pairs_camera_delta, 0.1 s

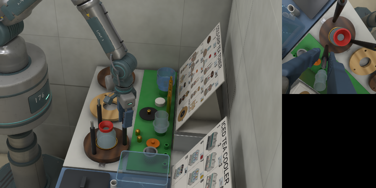R -67 96 1578, -3 78 63, -40 -59 70, 27. Base. Camera 1213, 2 -78 -63

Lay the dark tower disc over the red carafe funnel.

position x=+0 y=-34 z=-21 rotation rx=+0.0 ry=-0.2 rz=-0.2 | base forward=+0 left=+0 turn_left=+0.0
